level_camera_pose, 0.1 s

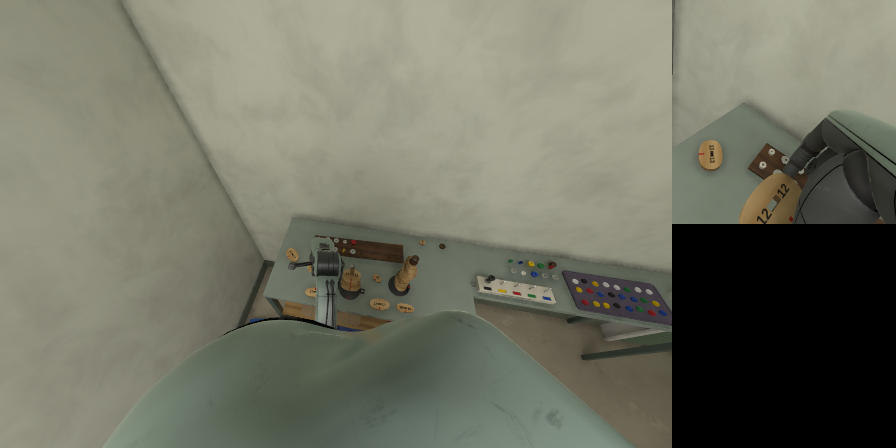R -79 787 403, -17 99 1, 3 0 100, 51, tips 21 6 149, 19 99 150, 8 54 77, -13 52 69. Base. Head -40 54. Camera 1020, 0 81 59, 100 0 0
R480697351483599501503500600051t500500500i500500500m500500500r500500500 B500500500 E500500

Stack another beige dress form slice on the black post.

R485693350483599504523500597036t500508500i501493500
